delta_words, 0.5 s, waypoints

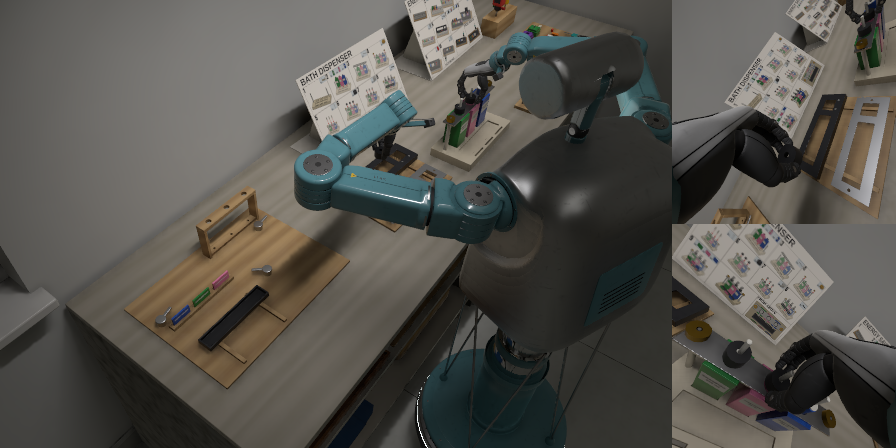R 426 980 1513, 0 100 0, -73 0 69, 35, tips 15 22 124, 24 71 126, 6 71 125. L 122 912 1155, 0 100 0, 31 0 -95, 25, tips 15 -28 124, 24 -68 125, 6 -68 124. Base. Camera 1139, 0 72 70, 100 -1 0

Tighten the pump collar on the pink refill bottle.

R right 0 cw 2 close 21t500504500i500495500m500495500 L right 0 close 15t501480494i498511497m500510497
